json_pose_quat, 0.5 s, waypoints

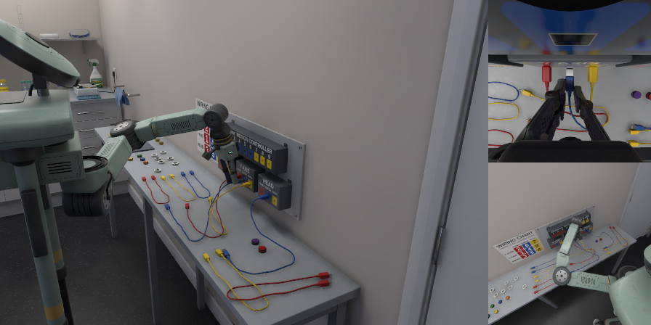R 719 95 141, 26 2 -97, 9 -100 0, 14. Base. Camera 212 -1123 678, 39 86 -34, 91 -41 1
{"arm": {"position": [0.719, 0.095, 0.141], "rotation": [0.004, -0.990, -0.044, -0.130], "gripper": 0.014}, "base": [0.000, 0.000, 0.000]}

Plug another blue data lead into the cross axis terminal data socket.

{"arm": {"position": [0.728, 0.096, 0.142], "rotation": [0.002, -0.990, -0.047, -0.132], "gripper": 0.000}}
